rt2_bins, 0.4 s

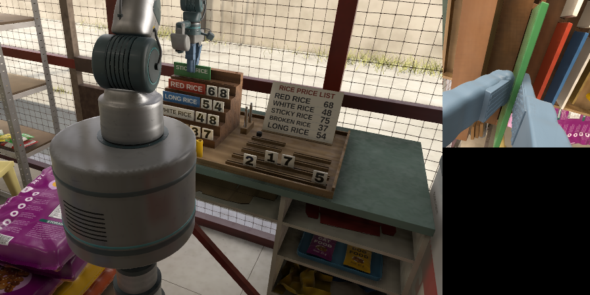R 603 144 230, -1 0 -100, -100 -2 1, 5. Base. Camera -620 -513 594, 82 35 -45, 41 -91 5

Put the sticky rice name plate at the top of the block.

0 127 128 122 128 128 128 255 128 128 128
